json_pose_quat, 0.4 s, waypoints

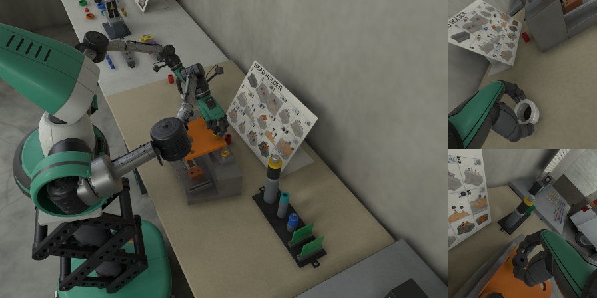R 515 52 223, 1 0 -100, 40 -92 0, 26, tips 15 27 124, 24 67 125, 6 69 125, -10 41 58, -21 40 53. L 485 502 36, 0 0 -100, -65 76 0, 50, tips 15 -15 124, 25 -79 125, 6 -80 125, -10 -43 56, -22 -42 51. Base. Camera 276 -882 1168, 18 65 -74, 96 -28 -1
{"right": {"position": [0.515, 0.052, 0.223], "rotation": [0.001, -0.979, -0.203, -0.003], "gripper": 0.026, "thumb": [0.015, 0.027, 0.124], "index": [0.024, 0.067, 0.125], "middle": [0.006, 0.069, 0.125], "ring": [-0.010, 0.041, 0.058], "little": [-0.021, 0.040, 0.053]}, "left": {"position": [0.485, 0.502, 0.036], "rotation": [0.002, -0.345, 0.939, -0.001], "gripper": 0.050, "thumb": [0.015, -0.015, 0.124], "index": [0.025, -0.079, 0.125], "middle": [0.006, -0.080, 0.125], "ring": [-0.010, -0.043, 0.056], "little": [-0.022, -0.042, 0.051]}, "base": [0.000, 0.000, 0.000]}

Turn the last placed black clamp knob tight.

{"right": {"position": [0.514, 0.052, 0.223], "rotation": [0.002, -0.928, -0.373, -0.003], "gripper": 0.031, "thumb": [0.016, 0.024, 0.124], "index": [0.024, 0.069, 0.125], "middle": [0.006, 0.072, 0.125], "ring": [-0.010, 0.040, 0.059], "little": [-0.021, 0.040, 0.054]}, "left": {"position": [0.484, 0.501, 0.036], "gripper": 0.035, "thumb": [0.018, -0.051, 0.114], "index": [0.022, -0.060, 0.122], "middle": [0.006, -0.062, 0.120], "ring": [-0.010, -0.044, 0.055]}}
